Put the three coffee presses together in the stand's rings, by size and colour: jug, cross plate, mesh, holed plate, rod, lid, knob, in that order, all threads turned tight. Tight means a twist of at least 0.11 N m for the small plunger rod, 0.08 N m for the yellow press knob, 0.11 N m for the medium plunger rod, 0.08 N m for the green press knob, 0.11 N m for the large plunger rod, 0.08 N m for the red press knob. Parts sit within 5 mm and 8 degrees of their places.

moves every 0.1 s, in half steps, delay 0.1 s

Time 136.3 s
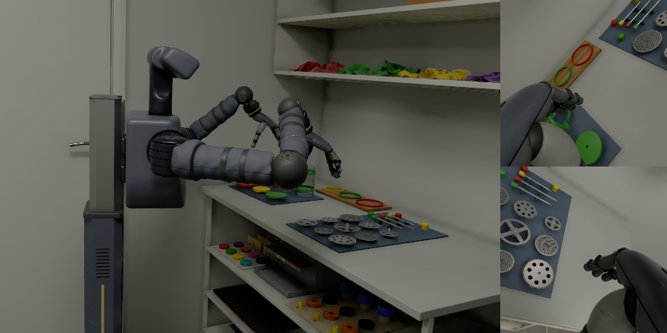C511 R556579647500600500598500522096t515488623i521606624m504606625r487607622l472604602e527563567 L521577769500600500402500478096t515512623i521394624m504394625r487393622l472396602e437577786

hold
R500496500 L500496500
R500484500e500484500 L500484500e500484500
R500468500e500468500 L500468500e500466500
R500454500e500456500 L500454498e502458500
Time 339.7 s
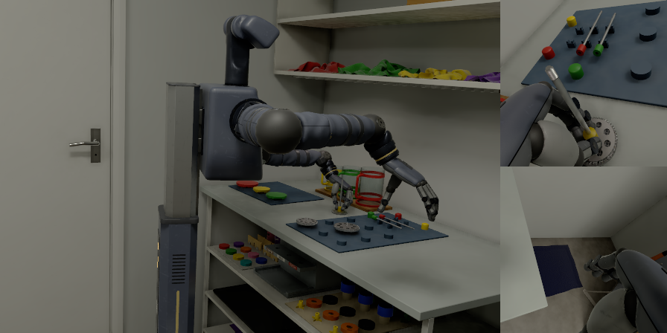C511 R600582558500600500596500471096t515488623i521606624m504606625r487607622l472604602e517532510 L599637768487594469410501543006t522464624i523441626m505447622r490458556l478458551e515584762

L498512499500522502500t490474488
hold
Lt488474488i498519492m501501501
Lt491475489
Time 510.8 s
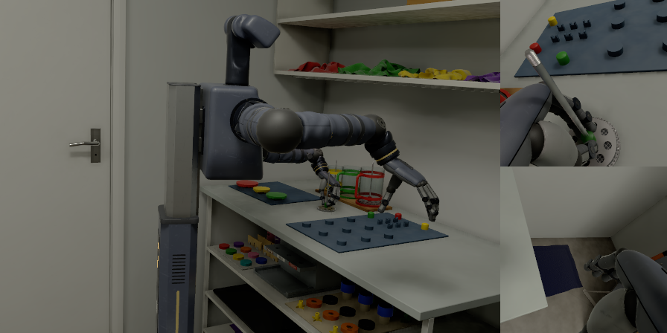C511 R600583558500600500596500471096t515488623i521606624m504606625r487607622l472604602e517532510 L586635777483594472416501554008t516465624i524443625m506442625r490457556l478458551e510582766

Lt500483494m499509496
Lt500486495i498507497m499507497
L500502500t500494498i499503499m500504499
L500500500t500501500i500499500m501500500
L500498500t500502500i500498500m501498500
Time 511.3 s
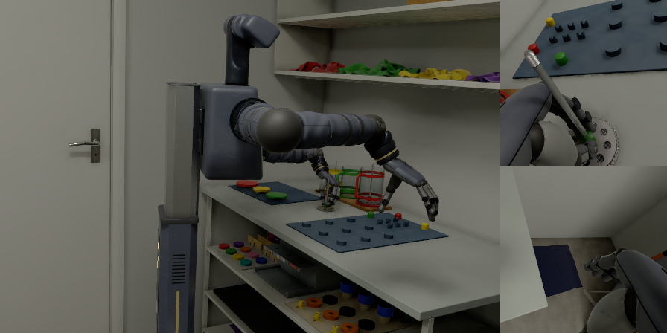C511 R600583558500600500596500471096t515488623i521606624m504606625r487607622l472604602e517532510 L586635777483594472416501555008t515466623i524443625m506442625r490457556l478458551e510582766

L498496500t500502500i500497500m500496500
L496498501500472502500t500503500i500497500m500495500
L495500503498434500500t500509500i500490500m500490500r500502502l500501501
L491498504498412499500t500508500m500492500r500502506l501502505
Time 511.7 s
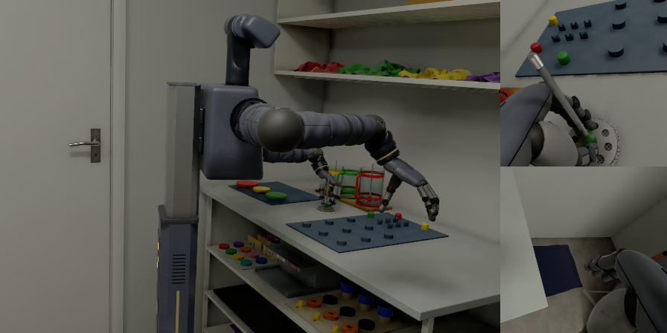C511 R600583558500600500596500471096t515488623i521606624m504606625r487607622l472604602e517532510 L586635777484594471412500548015t515469624i524440625m507438625r490457556l478458551e507583766

L490496502500408498500t500505500r500501505l500502504
L493498497500410500500r500501504l501502504e405522492
L497500497498412500500t500500501r500500502l500501504e431536471
L497500497498414499500r500500502
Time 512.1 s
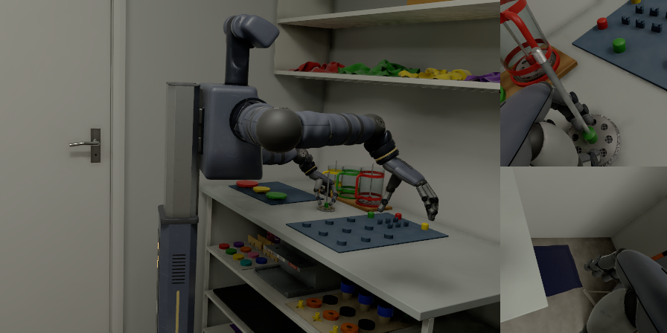C511 R600582558500600500596500471096t515488623i521606624m504606625r487607622l472604602e517532510 L585635778506594467401500483030t515476624i524431625m507430625r490459561l478460555e483589766

L497500495498412499500r500500502e475554446
L497500497500410500500r500500502l500500502
L497502497500406500500r500500502
L499500496500406500500r500500502
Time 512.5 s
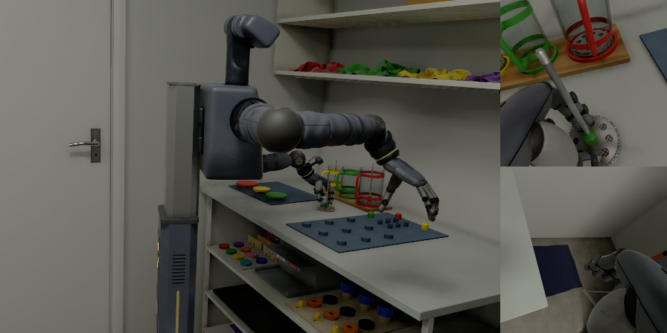C511 R600582558500600500596500471096t515488623i521606624m504606625r487607622l472604602e517531510 L585635778526594477432501426031t515476625i524431625m507430625r490460564l478461558e477600755

L501500494499406502500r500500502
L501502494499422502500
L503502493500460502500
L501502496500488502500
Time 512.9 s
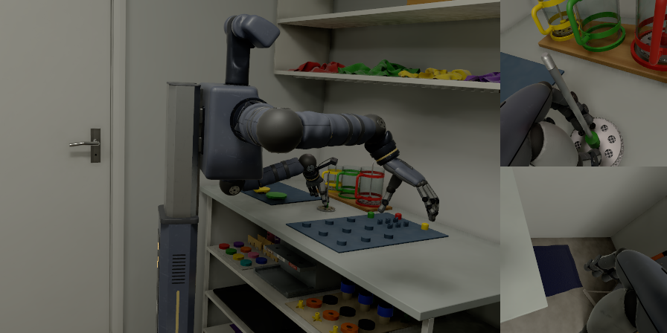C511 R600583558500600500596500471096t515488623i521606624m504606625r487607622l472604602e517531510 L585634778535593497492500400031t515476625i524430625m507430625r490460566l478461560e489612737

L500502500
hold
Lt500492500i500508500m500507500
Lt500494499i500505500m500504500
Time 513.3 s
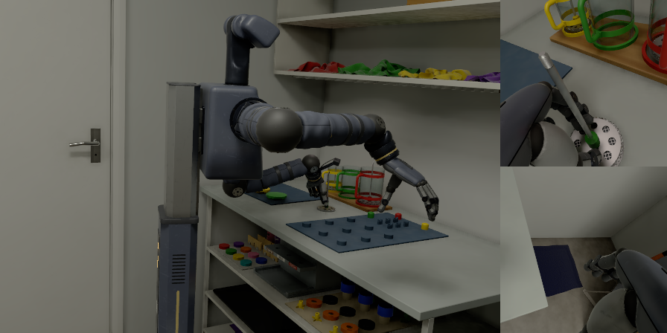C511 R600582558500600500596500471096t515488623i521606624m504606625r487607622l472604602e517531510 L585635778535594500497501400031t515476625i524430625m507430625r490460566l478461560e491612736

Lt501488498i499505499m499505499r500500499l501500499
Lt500495500i500505500m500505500r499500500l501500500
Lt500503500r499500500
Li500501501m500504501
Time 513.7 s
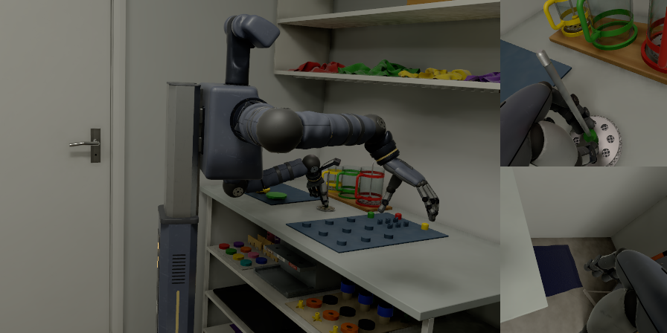C511 R600583558500600500596500471096t515488623i521606624m504606625r487607622l472604602e517531510 L585635777535594499497501400015t516466624i523437625m506436625r490460566l479461559e491612736

Lt500497499i499502499m500501499
Lt501486497i499505498m500504498r501500498l500500498
Lt502478493i499510496m499507496r501500497
Lt502476491i498512495m499509495l501500497
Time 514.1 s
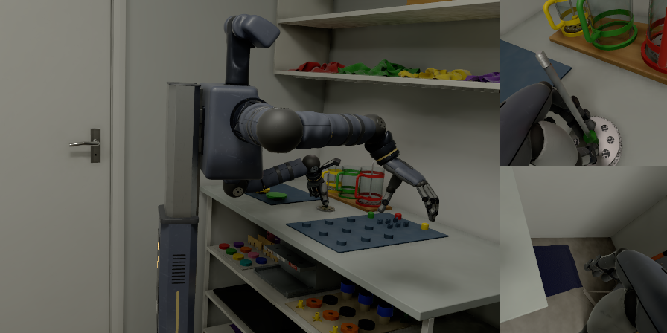C511 R600583558500600500596500471096t515488623i521606624m504606625r487607622l472604602e517531510 L585635777535594499497501400012t515467624i523439625m506441624r490460566l479461559e491612736

L500502500t502481493i498511496m499508496r500500497l501499497
L500508500t503484495i498509497r500500497
L500510500498516500500m500507497l500500498
L500510502498548500500t504481493i498510497m500508497r500500497l500500498
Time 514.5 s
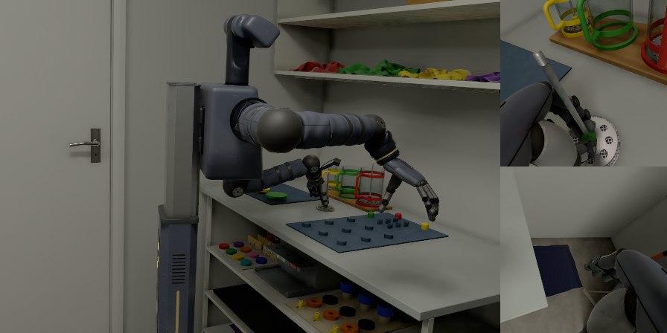C511 R600582558500600500596500471096t515488623i521606624m504606625r487607622l472604602e517531510 L585635777535594500497501400009t514465623i523441625m505441624r490460562l479460555e491612735

L503510503500572500500t504478491i498512496m500509496l500500498e441468570
L501508506500580502500t503476489i498513495m500511495r500499497l500499498
L501508506499582502500l500499498
L503510503499582502500t503476490
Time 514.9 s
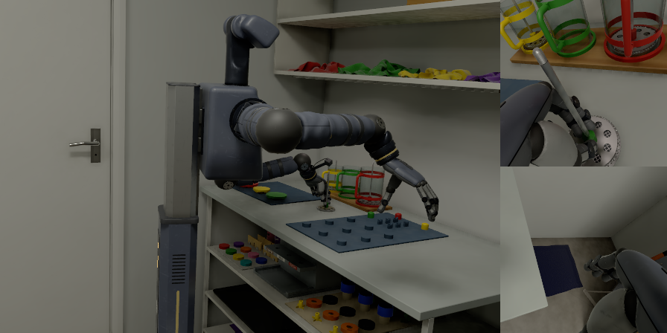C511 R600583558500600500596500471096t515488623i521606624m504606625r487607622l472604602e517532510 L585635778531594485453501412009t515464623i524440625m506441624r490460559l479460553e480606748

L504510501500582500500r499499498l500499499
L502510501498580500500
L502508501499580502500e532456540
L502508501500580502500t505476490r500498499l500499499e554474520
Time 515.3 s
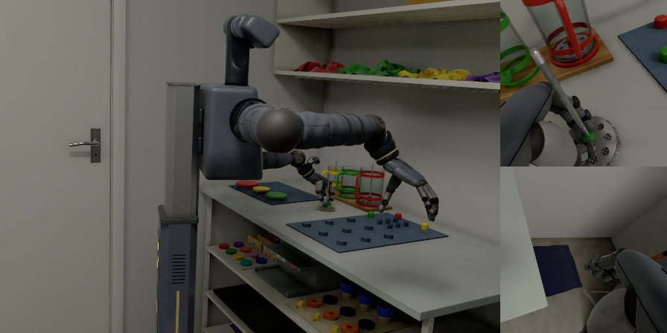C511 R600582558500600500596500471096t515488623i521606624m504606625r487607622l472604602e517532510 L586635778516594470411501454008t514464623i524441625m506441624r490458556l478459552e478592764

L504508501500582500500e572484508
L504508499500582500500
L504508499500582500500
L503508497500582502500
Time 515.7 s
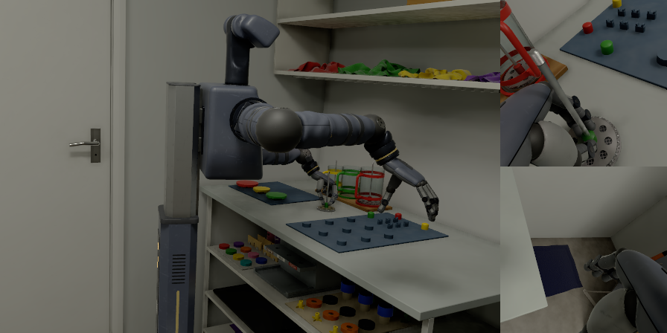C511 R600583558500600500596500471096t515488623i521606624m504606625r487607622l472604602e517531510 L586635778497594467401501512009t515464623i524441625m506441624r490457556l478458551e492587767

L501508498500566502500
L500506498500536502500
hold
hold
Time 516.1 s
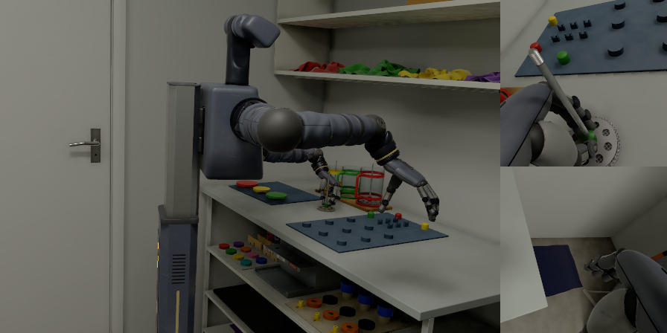C511 R600583558500600500596500471096t515488623i521606624m504606625r487607622l472604602e517531510 L586635778482594472416501554009t515464623i524441625m506441624r490457556l478458551e511582766

L498502499t503480492i498510496m499509496
L498498499t501492498i499504499m500503499
Lt500501500i500499500m500499500
L500496500500494500500t500502500i500498500m500498500
